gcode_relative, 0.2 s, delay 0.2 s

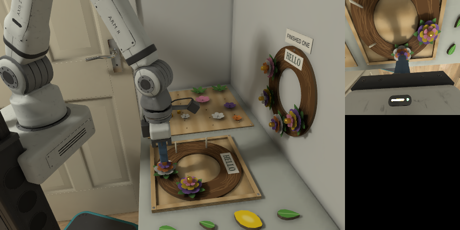R 19 -428 64, 0 -1 -100, -91 -42 1, 0. Base. Camera -473 -663 499, 81 33 -50, 33 -94 -8

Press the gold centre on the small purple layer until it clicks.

G91 G1 X-0.1 Y-0.1 Z-5.6
